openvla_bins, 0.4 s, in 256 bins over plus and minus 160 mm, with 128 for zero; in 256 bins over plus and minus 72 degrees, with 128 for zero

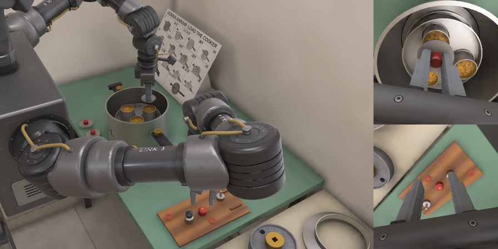R 40 194 1031, -3 78 62, -100 -3 -1, 35. L -137 -107 1435, -3 78 62, 4 62 -78, 16. Base. Camera 988, 3 -78 -62

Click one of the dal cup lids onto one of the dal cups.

128 128 128 128 128 128 82 128 133 132 128 128 128 0 128 128 128
